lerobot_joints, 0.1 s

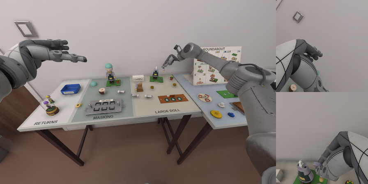R joints 76 58 -67 47 -69 45 -157, 861 -324 137, 15 57 -81, 96 -26 0, 0, tips 17 38 134, 17 60 135, 7 49 69, -11 46 61. L joints -11 133 52 144 -133 58 5, 486 156 377, 68 -71 -17, -73 -67 -12, 104, tips 9 10 133, 25 -112 135, 7 -113 135, -11 -113 131. Torso joints 553. Base. Camera 140 -12 464, 77 -10 -63, -13 -99 0
{"right_j1.pos": 75.8, "right_j2.pos": 58.5, "right_j3.pos": -67.1, "right_j4.pos": 46.8, "right_j5.pos": -69.0, "right_j6.pos": 45.1, "right_j7.pos": -157.2, "right_grip.pos": 0, "right_thumb_x.pos": 16.5, "right_thumb_y.pos": 38.2, "right_thumb_z.pos": 133.9, "right_index_x.pos": 17.4, "right_index_y.pos": 60.0, "right_index_z.pos": 135.1, "right_middle_x.pos": 7.3, "right_middle_y.pos": 48.8, "right_middle_z.pos": 68.7, "right_ring_x.pos": -10.7, "right_ring_y.pos": 46.5, "right_ring_z.pos": 60.9, "left_j1.pos": -11.0, "left_j2.pos": 132.6, "left_j3.pos": 51.9, "left_j4.pos": 143.9, "left_j5.pos": -133.4, "left_j6.pos": 58.0, "left_j7.pos": 4.8, "left_grip.pos": 100, "left_thumb_x.pos": 8.8, "left_thumb_y.pos": 9.9, "left_thumb_z.pos": 133.1, "left_index_x.pos": 24.9, "left_index_y.pos": -112.5, "left_index_z.pos": 134.8, "left_middle_x.pos": 6.5, "left_middle_y.pos": -112.6, "left_middle_z.pos": 135.3, "left_ring_x.pos": -11.4, "left_ring_y.pos": -113.2, "left_ring_z.pos": 131.3, "t1.pos": 553.5, "forward.pos": 0.0, "left.pos": 0.0, "turn_left.pos": 0.0}

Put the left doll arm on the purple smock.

{"right_j1.pos": 75.7, "right_j2.pos": 58.2, "right_j3.pos": -67.1, "right_j4.pos": 46.0, "right_j5.pos": -69.2, "right_j6.pos": 44.7, "right_j7.pos": -157.5, "right_grip.pos": 0, "right_thumb_x.pos": 17.5, "right_thumb_y.pos": 48.2, "right_thumb_z.pos": 130.9, "right_index_x.pos": 18.4, "right_index_y.pos": 51.0, "right_index_z.pos": 132.1, "right_middle_x.pos": 7.3, "right_middle_y.pos": 49.0, "right_middle_z.pos": 68.5, "right_ring_x.pos": -10.7, "right_ring_y.pos": 46.6, "right_ring_z.pos": 60.6, "left_j1.pos": -11.0, "left_j2.pos": 132.5, "left_j3.pos": 51.9, "left_j4.pos": 143.9, "left_j5.pos": -133.4, "left_j6.pos": 58.0, "left_j7.pos": 4.8, "left_grip.pos": 100, "left_thumb_x.pos": 8.8, "left_thumb_y.pos": 9.9, "left_thumb_z.pos": 133.1, "left_index_x.pos": 24.9, "left_index_y.pos": -112.5, "left_index_z.pos": 134.8, "left_middle_x.pos": 6.5, "left_middle_y.pos": -112.5, "left_middle_z.pos": 135.3, "left_ring_x.pos": -11.4, "left_ring_y.pos": -113.2, "left_ring_z.pos": 131.3, "t1.pos": 553.5, "forward.pos": 0.0, "left.pos": 0.1, "turn_left.pos": 0.0}
